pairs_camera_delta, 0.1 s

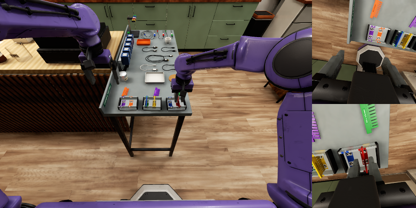R 120 -27 661, 0 62 78, 100 -4 3, 24. L -210 -99 520, 0 62 78, 100 -1 1, 94. Camera 551, 0 -62 -78

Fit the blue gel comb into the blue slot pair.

R: position x=-24 y=-17 z=-22 rotation rx=+0.3 ry=+0.7 rz=+0.5 | L: position x=+0 y=+0 z=-1
